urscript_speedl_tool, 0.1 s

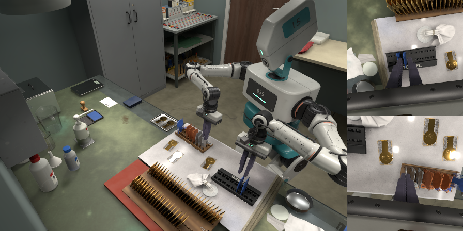R 145 850 932, -8 99 -7, -68 0 73, 1. L 275 808 659, -16 98 -14, -73 -2 68, 16. Base. Camera 942, -2 60 80, 100 3 0

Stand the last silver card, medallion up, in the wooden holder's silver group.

speedl(in_tool([0.000, 0.000, 0.000, 0.00, 0.00, 0.00]), a=5) # right
rq_move(255) # right
speedl(in_tool([0.000, 0.000, 0.000, 0.00, 0.00, 0.00]), a=5) # left
rq_move(224) # left
set_base([0.000, 0.000, 0.00])
